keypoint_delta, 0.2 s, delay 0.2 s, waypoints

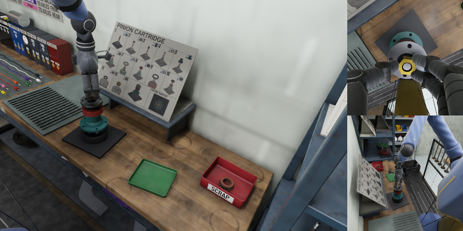R -263 515 809, 0 100 0, 38 0 -92, 21, tips 0 -22 176, 15 21 177, -15 21 177. Base. Camera 744, 6 59 81, 99 -11 0

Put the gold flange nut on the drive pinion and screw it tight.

R500500499527499487477499513t500526488i500482493m500482493 B500500500
